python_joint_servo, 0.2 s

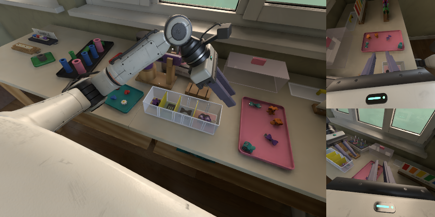R joints 88 101 -75 136 -91 34 12, 465 -273 228, 78 45 -43, 50 -87 0, 18. L joints 55 23 -43 98 78 -80 156, 501 -31 101, 12 -71 -69, -99 -16 0, 37. Torso joints 212. Base. Head 25 52. Camera 138 32 424, 56 27 -78, 43 -90 0
right.servo_j([1.529, 1.756, -1.312, 2.378, -1.593, 0.594, 0.203])
right.gripper.move(0.018)
left.servo_j([0.967, 0.400, -0.748, 1.714, 1.364, -1.393, 2.719])
left.gripper.move(0.037)
torso.move(0.212)
base.move(0.000, 0.000, 0.000)
head.move(0.444, 0.902)

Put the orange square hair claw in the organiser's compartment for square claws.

right.servo_j([1.529, 1.756, -1.313, 2.378, -1.591, 0.593, 0.201])
left.servo_j([0.975, 0.279, -0.791, 1.630, 1.274, -1.311, 2.748])
